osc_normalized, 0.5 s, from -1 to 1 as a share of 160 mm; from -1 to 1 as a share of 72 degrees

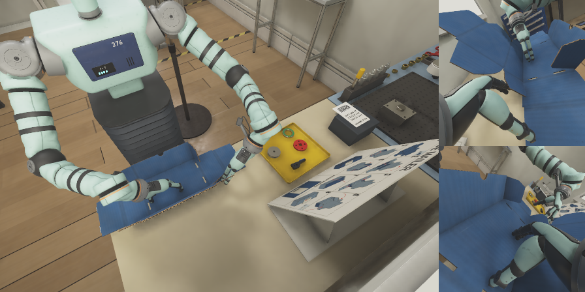R 510 -32 793, 1 3 -100, 4 100 3, 81, tips 13 -10 103, 18 89 104, 3 89 105. L 555 201 825, -22 -12 -97, -47 88 0, 81, tips 13 11 103, 17 -89 104, 3 -89 106. Base. Camera 859 9 1463, -52 26 -81, 49 87 -4

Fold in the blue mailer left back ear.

[0.000, 0.000, 0.000, 0.000, 0.000, 0.000, -0.77, 0.000, 0.000, 0.000, 0.000, 0.000, 0.000, 0.000, 0.000, 0.000, -0.221, -0.177, 0.040, 0.036, -0.075, -0.098, -1.00, 0.000, 0.000, 0.000, 0.000, 0.000, 0.000, 0.000, 0.000, 0.000, 0.000, 0.000, 0.000]
